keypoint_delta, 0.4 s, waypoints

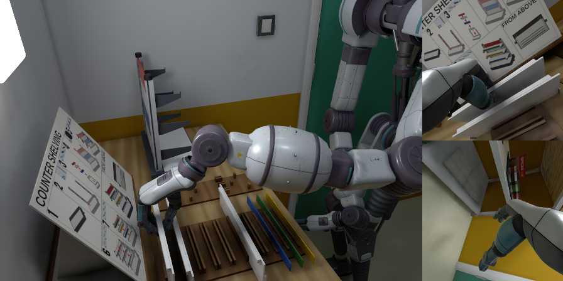R 432 1070 1106, -1 73 68, -100 -3 2, 119, tips 21 -14 152, 30 130 154, 6 130 154. L -140 561 593, -6 100 -5, 97 7 25, 0, tips 22 -48 152, 29 -66 154, 7 -65 153. Base. Camera 1534, -1 48 88, 100 3 0

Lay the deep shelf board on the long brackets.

R500500500t500500500i500500500m500500500 L500445501498499500498499500t507455475i499531484m500513493 B500500500
